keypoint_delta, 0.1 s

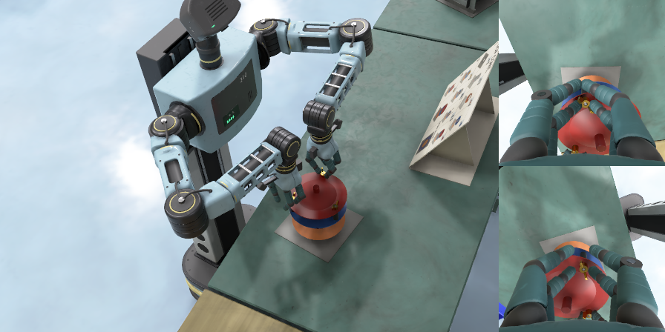R -63 1319 1042, -4 100 -3, -58 0 81, 20, tips 19 -18 131, 19 18 131, -19 18 131, -19 -18 131. L 51 1325 1154, 4 100 4, 77 0 -64, 0, tips 18 6 130, 19 -7 130, -19 -7 130, -19 19 132. Base. Camera 2292, -9 74 66, 99 13 0

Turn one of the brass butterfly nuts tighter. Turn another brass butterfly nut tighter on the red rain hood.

R505490496517499515497499474t500500500i500500500m500500500r500499500 L499501500500499501500499501t500498499i500504499m500502499r500491497 B500500500
